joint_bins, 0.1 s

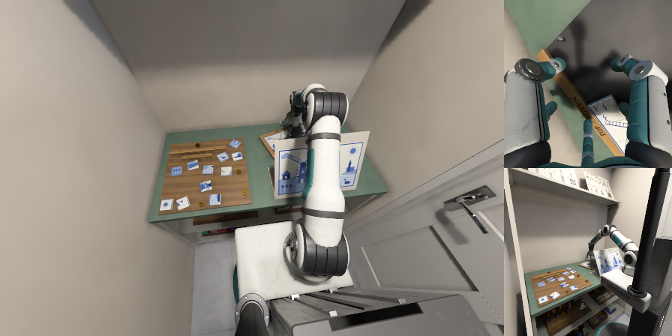R joints 13 55 70 -9 42 -114, 764 -185 44, 21 -15 -97, -27 94 -21, 115, tips 0 -65 147, 62 -20 147, 37 54 147, -39 53 146, -62 -20 147. Torso joints 644. Base. Head -8 56. Camera 14 176 778, 55 -8 -83, -13 -99 0

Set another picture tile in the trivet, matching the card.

128 127 128 128 129 127 185 128 128 128 128 128 128 129 127 128 128 128 128 128 128 128 128 128 128 128 128 128
